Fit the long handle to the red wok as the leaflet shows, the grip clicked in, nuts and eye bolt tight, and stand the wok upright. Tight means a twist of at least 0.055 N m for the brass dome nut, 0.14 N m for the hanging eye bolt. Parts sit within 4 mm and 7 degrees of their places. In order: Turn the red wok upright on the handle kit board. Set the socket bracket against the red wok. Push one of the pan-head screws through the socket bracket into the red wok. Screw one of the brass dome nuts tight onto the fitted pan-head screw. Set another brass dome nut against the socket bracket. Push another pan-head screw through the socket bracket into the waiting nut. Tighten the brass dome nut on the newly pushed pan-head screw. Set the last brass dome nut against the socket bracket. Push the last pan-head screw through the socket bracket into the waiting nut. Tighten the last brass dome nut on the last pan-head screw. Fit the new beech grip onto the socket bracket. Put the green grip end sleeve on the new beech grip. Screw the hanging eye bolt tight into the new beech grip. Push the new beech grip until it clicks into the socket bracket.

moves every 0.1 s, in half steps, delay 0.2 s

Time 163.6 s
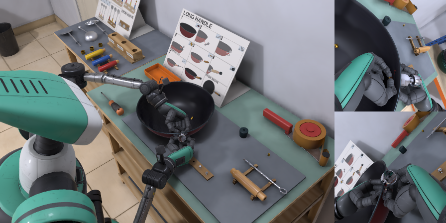C543 R494721450491514599599513507000t518535606i519554608m506544565r490542558l479541552e438748333 L493721451507538408416453474000t518464606i519444608m507456567r490458560l478460555e388692515

Lt500503500i500498500
Lt500503500i500497500
Li499496500
Lt500501500i499496501
L501500499498498504500t500499500i499496501
L499502499498492524500t500499500
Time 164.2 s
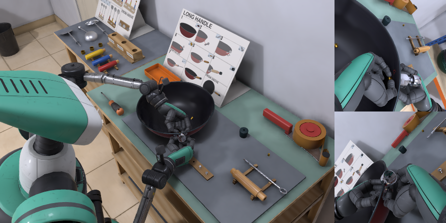C543 R494721450491514599599513507000t518536606i519554608m506544565r490542558l479541552e438748333 L493720450507538408416453474003t518467606i518442607m507456567r490459560l478460555e387692515

L499502499496484545500i499496501
L500502497494478558500
L500502497495478556500i499498502
L499502496496486537500
hold
